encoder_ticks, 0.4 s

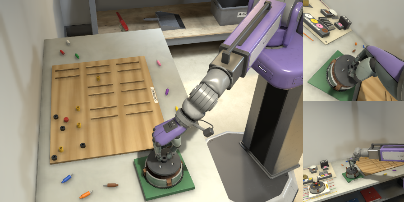R joints -30 85 62 -27 -55 49, 638 272 956, 3 2 -100, 99 -15 3, 0, tips 15 35 121, 15 66 122, 7 33 70, -8 28 64, -17 31 56. Torso joints 705. Base. Camera 997 916 1847, -32 -67 -67, -90 43 0
1709,3009,62,1739,1425,2601,0,15,35,121,15,66,122,7,33,70,-8,28,64,-17,31,56,705,0,0,2048

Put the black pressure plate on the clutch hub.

1709,2997,64,1735,1436,2607,0,17,49,116,17,52,119,7,32,71,-8,28,63,-16,30,57,705,0,0,2048
